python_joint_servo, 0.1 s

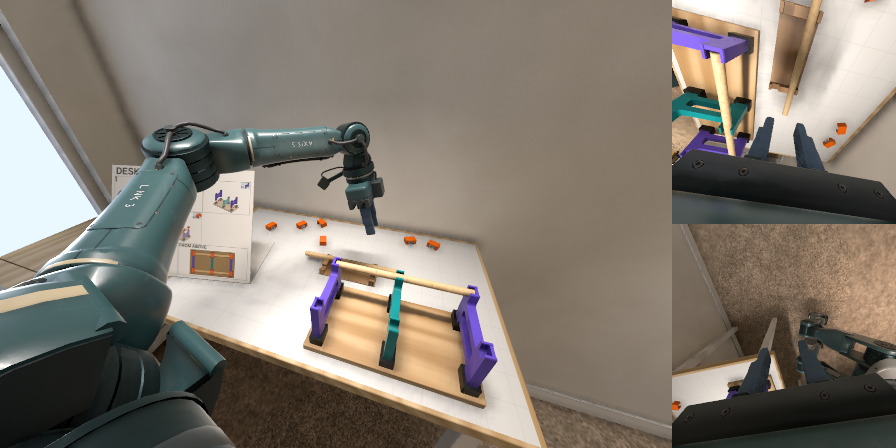R joints 147 72 -123 125 -64 99 126, 321 -300 223, 0 1 -100, -97 -26 0, 39. L joints 109 46 -106 82 -65 78 -43, 542 226 164, 7 -28 -96, 97 25 -1, 29. Torso joints 312. Base. Head 33 32. Camera 104 49 462, 71 46 -53, 54 -84 0
right.servo_j([2.562, 1.250, -2.141, 2.187, -1.114, 1.722, 2.199])
right.gripper.move(0.039)
left.servo_j([1.906, 0.798, -1.848, 1.427, -1.134, 1.357, -0.744])
left.gripper.move(0.029)
torso.move(0.312)
base.move(0.000, 0.000, 0.000)
head.move(0.573, 0.564)

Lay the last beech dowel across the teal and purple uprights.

right.servo_j([2.562, 1.251, -2.141, 2.187, -1.114, 1.722, 2.198])
left.servo_j([1.799, 0.816, -1.857, 1.400, -1.151, 1.246, -0.817])
